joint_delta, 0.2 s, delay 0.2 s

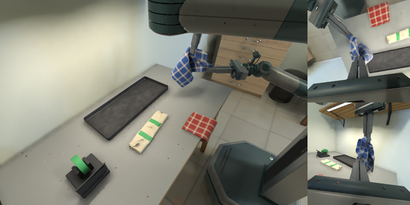R joints -24 -5 -21 131 -145 28 -45, 459 29 970, 84 55 0, 55 -84 0, 2. L joints 93 27 -89 115 85 -87 81, 551 54 1062, 14 -7 -99, 12 99 -5, 4. Torso joints 776. Base. Camera 259 740 1378, 47 -57 -67, -79 -61 -5

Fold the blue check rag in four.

R500500500500500500500498 L501502501498503499496523 B500500500
